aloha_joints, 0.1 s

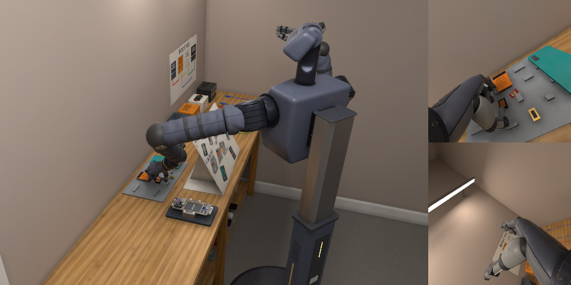R joints 34 33 18 130 48 -68 97, 527 -295 631, 63 77 11, 77 -64 5, 96, tips 15 -12 123, 21 106 124, 4 106 125, -13 107 122, -28 104 102. L joints 65 59 -115 97 11 -56 130, 509 383 24, 16 -4 -99, -75 -65 -9, 18, tips 17 -24 106, 17 -70 108, 6 -43 74, -10 -40 66, -21 -39 59. Torso joints 828. Base. Camera -921 1058 1135, 71 -49 -50, -55 -83 4
[1.137, 1.021, -2.011, 1.695, 0.191, -0.980, 2.271, 0.19, 0.017, -0.024, 0.106, 0.017, -0.070, 0.108, 0.006, -0.043, 0.074, -0.010, -0.040, 0.066, -0.021, -0.039, 0.059, 0.597, 0.584, 0.319, 2.264, 0.833, -1.192, 1.698, 1.00, 0.015, -0.012, 0.123, 0.021, 0.106, 0.124, 0.004, 0.106, 0.125, -0.013, 0.107, 0.122, -0.028, 0.104, 0.102, 0.828, 0.000, 0.000, 0.000]

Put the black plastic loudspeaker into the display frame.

[1.113, 1.008, -2.007, 1.672, 0.175, -0.972, 2.287, 0.20, 0.017, -0.023, 0.107, 0.017, -0.071, 0.108, 0.007, -0.043, 0.074, -0.010, -0.040, 0.066, -0.021, -0.039, 0.059, 0.597, 0.584, 0.319, 2.265, 0.833, -1.192, 1.698, 1.00, 0.015, -0.012, 0.123, 0.021, 0.106, 0.124, 0.004, 0.106, 0.125, -0.013, 0.107, 0.122, -0.028, 0.104, 0.102, 0.828, 0.000, 0.000, 0.000]
